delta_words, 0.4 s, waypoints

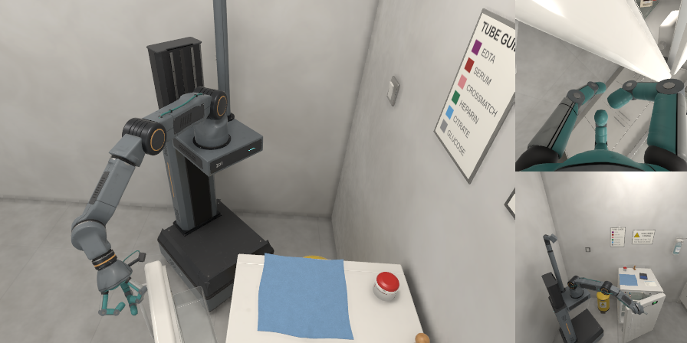R -331 882 490, 44 78 -44, 19 -56 -80, 9, tips 0 0 147, 16 9 108, -16 9 108. Camera 1713, 1 62 79, 100 -2 0

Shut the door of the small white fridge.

R right 11 down 1 away 4i501500500m499500500
